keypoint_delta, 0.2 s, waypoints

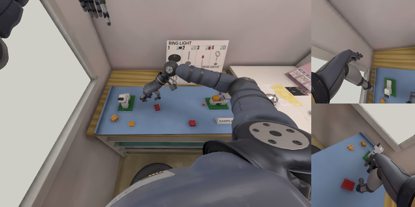R -29 491 387, -2 100 -4, -97 -3 -23, 27, tips 16 18 106, 17 76 107, 6 43 74, -10 40 66, -22 39 59. L -198 117 493, 0 100 0, 56 0 -83, 96, tips 15 12 123, 21 -106 124, 4 -106 125, -13 -107 122, -28 -104 102. Head -24 53. Camera 1429, 0 80 60, 100 0 0

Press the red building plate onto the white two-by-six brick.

R537561502494499502503500503t500500500i500500500m500500500r500500500l501499501 L500500500499500500500500500
